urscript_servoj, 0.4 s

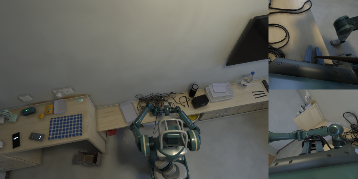R joints 26 21 -29 113 90 -57 -25, 417 40 243, 9 99 -12, 94 -12 -32, 14. L joints 48 16 -56 70 87 -79 -77, 462 -13 20, -27 -62 -74, -91 40 0, 11. Torso joints 82. Base. Camera -318 226 1998, 51 2 -86, -8 -99 -7
servoj([0.4523, 0.3618, -0.5057, 1.9699, 1.5773, -1.0012, -0.4437]) # right
rq_move(222) # right
servoj([0.8357, 0.2853, -0.9837, 1.2187, 1.5214, -1.3830, -1.3421]) # left
rq_move(229) # left
set_torso([0.082])
set_base([0.000, 0.000, 0.0000])

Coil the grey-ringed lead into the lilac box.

servoj([0.4485, 0.3585, -0.4984, 1.9771, 1.5712, -0.9800, -0.4539]) # right
rq_move(254) # right
servoj([0.8290, 0.2856, -0.9835, 1.2178, 1.5173, -1.3732, -1.3389]) # left
